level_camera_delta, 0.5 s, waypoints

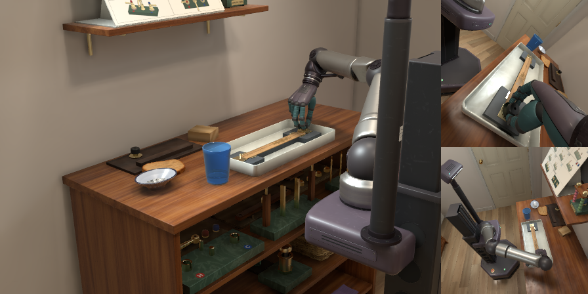R 273 592 1846, 0 100 0, -65 0 -76, 22, tips 15 28 124, 23 65 125, 6 65 125, -10 40 61, -21 40 55. Base. Camera 642, -1 34 94, 100 3 0

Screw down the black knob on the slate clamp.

R501500499500528500484t501516495i499493498m500492497r500501497l500501497 B500500500
